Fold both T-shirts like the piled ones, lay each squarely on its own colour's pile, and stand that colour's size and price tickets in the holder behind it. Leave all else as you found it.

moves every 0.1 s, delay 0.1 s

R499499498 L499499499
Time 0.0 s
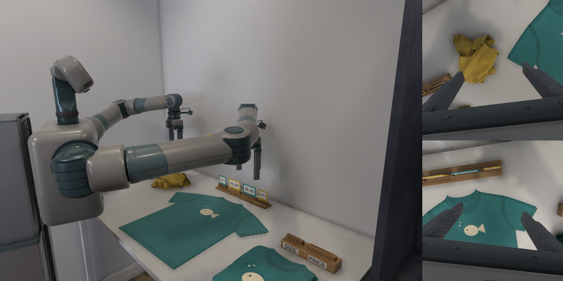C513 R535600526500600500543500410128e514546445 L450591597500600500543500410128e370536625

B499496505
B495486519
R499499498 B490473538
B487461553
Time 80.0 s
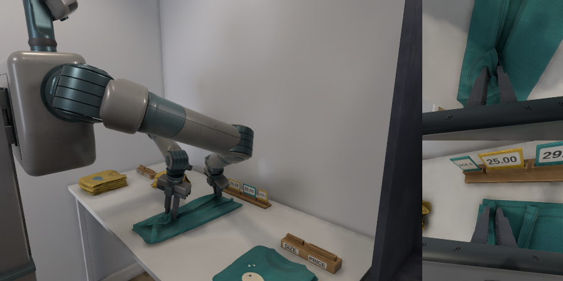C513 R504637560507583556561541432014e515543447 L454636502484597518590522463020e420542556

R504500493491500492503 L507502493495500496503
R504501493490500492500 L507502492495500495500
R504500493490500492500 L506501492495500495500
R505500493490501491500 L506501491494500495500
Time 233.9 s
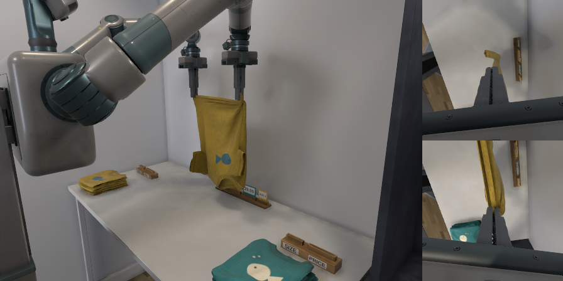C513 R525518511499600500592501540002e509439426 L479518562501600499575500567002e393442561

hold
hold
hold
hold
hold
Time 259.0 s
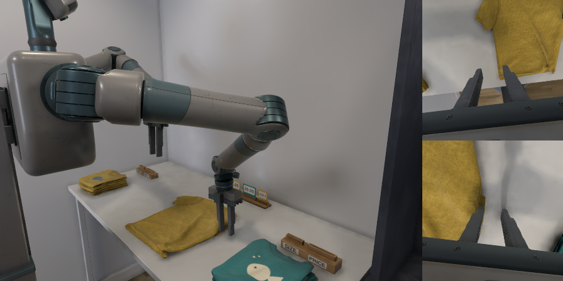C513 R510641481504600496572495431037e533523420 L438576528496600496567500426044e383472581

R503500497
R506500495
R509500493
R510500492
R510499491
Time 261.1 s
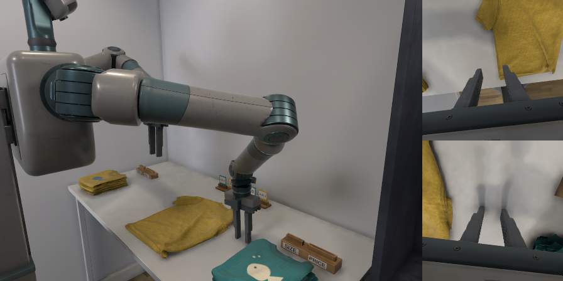C513 R526643470502600496572496431035e535522407 L438576528496600496567500426044e383472581

R510499492
R508499494
hold
hold
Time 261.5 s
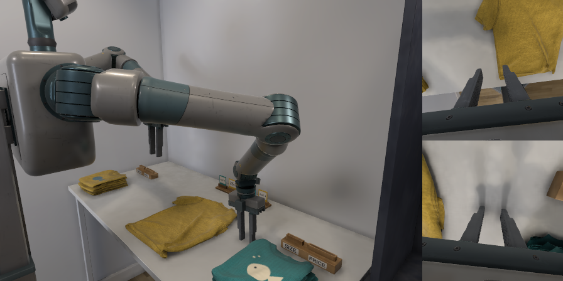C513 R529643468503600496572495431035e536521405 L438576528496600496567500426044e383472581

hold
hold
R497495501500503500500
R495491502501507500500
R493487504502511501500
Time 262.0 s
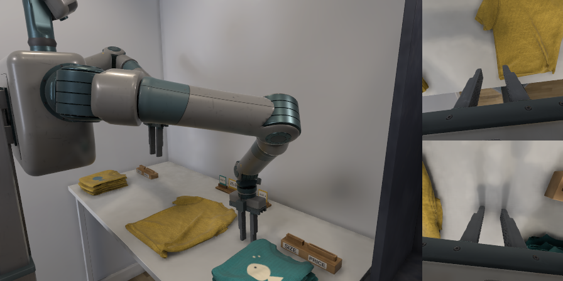C513 R529642468503600496571495430034e536521405 L438576528496600496567500426044e383472581

R492484505502513501500
R491482506502515501500
R490481506502516501500
R490485505502517501500
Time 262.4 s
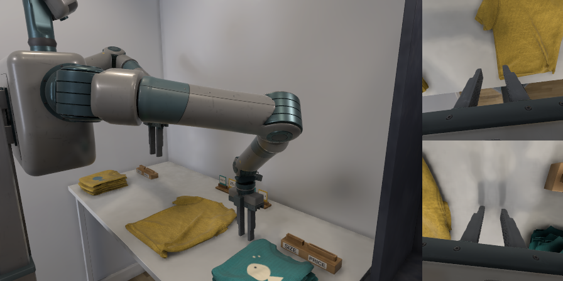C513 R527638470501600498561497420034e536519403 L438576528496600496567500426044e383472581

R490489505502519501500
R491494505501520500500
R491497505500521500500
R490499506500522500500
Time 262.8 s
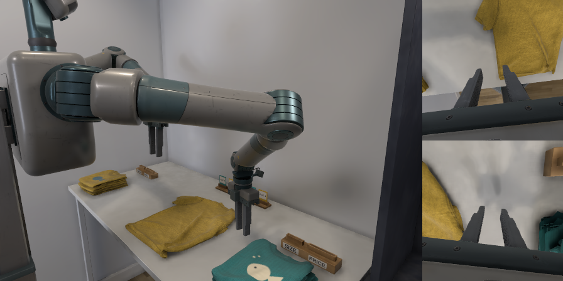C513 R524634471500600499543499410034e536519402 L438576528496600496567500426044e383472581

R489499506500523500503
R489499507500524500500
R489499506500524500500e499504508
R490499506500524500500e499504508
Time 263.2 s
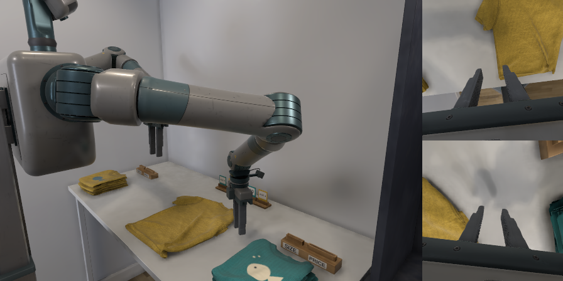C513 R521634473500600499519499402037e536521404 L438576528496600496567500426044e383472581

R490499506500525500500e499504508
R490499507500525500500
R489499507500525500500
R489499507500524500500
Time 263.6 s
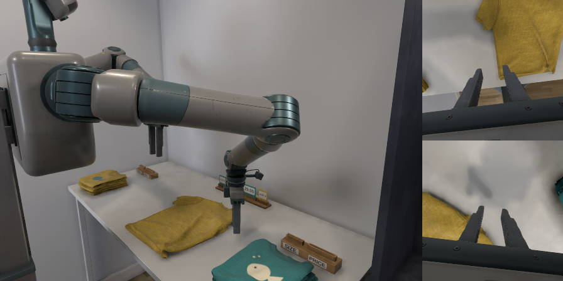C513 R518634475500600499492499400037e535522406 L438576528496600496567500426044e382472581

R489499506500524499500
R490499506500523499500
R490499506500523500500
R490501506501522500500
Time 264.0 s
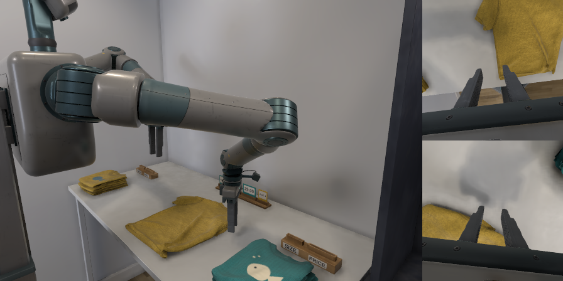C513 R515634477500600499467499406037e535524407 L438576528496600496567500426044e382472581

R490504505501521500500
R489506505500519500500
R490508506500518500500
R490509506500517500500
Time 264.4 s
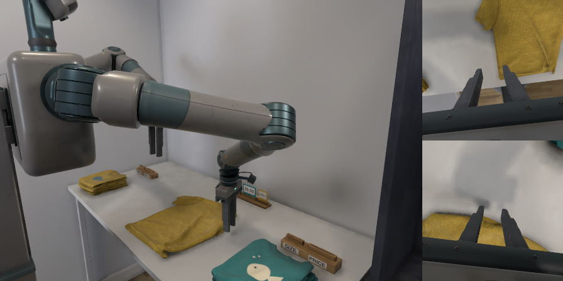C513 R512636479499600499446499416037e534527409 L438576528496600496567500426044e382472581

R491509505500515500500
R491510506500513500500
R491510506500510500500
R493508504
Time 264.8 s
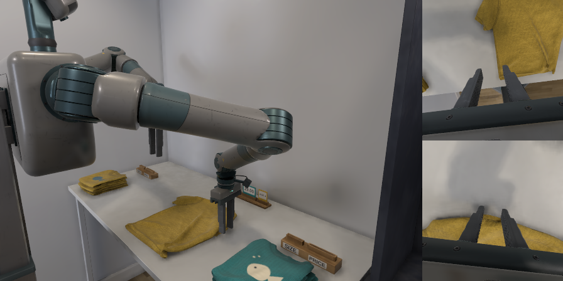C513 R509639481499600499433499425037e533531411 L438576528496600496567500426044e382472581

hold
R498501501
hold
hold
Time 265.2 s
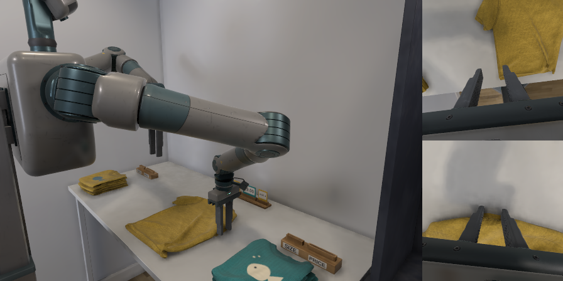C513 R508641482499600499431499428037e532532412 L438576528496600496567500426044e382472581

hold
R498499501e500497504
R496500503501500499500
R495499505
R493500506
R493499506
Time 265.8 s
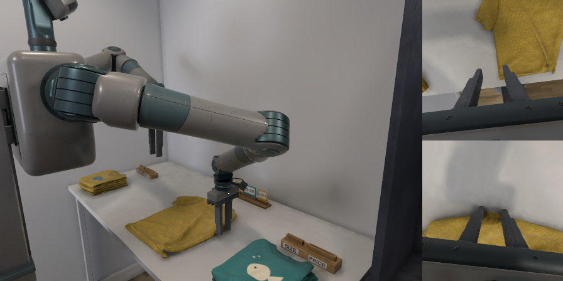C513 R507641483500600500430500428037e532531413 L438576528496600496567500426044e383472581

R493499506
hold
hold
hold
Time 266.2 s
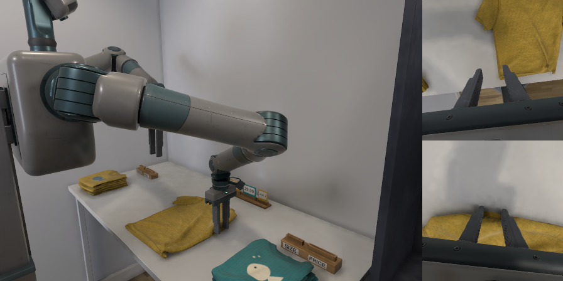C513 R505641485500600500431500428037e532532415 L438576528496600496567500426044e383472581

hold
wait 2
R499501500
R499502500
R499503500
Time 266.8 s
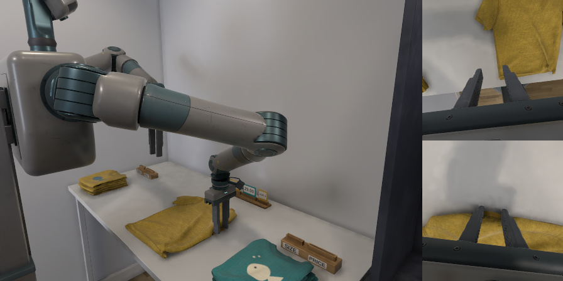C513 R505641485500600500431500428037e532532415 L438576528496600496567500426044e383472581

R500503499
R500503499
R499503499
R499503499
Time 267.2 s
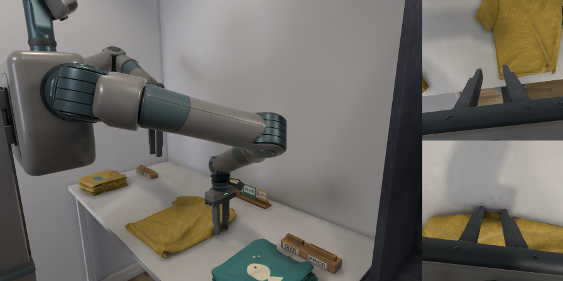C513 R505642485500600500431500428037e531533415 L438576528496600496567500426044e383472581

R499503499
hold
R499502499
hold
R499502499500500500492
hold
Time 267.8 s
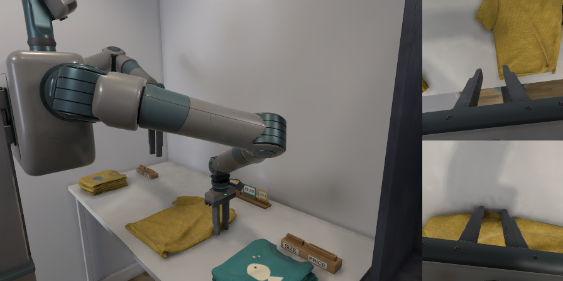C513 R505642485500600500431500428031e531533415 L438576528496600496567500426044e383472581

hold
hold
R499501498500500500495
hold
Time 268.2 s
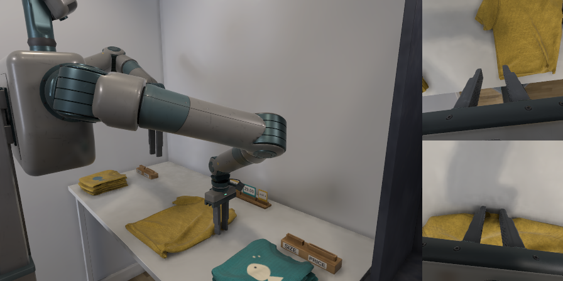C513 R505642485500600501431500428025e531533415 L438576528496600496567500426044e383472581

R499502499500500500494
hold
R499502499500500499495
hold
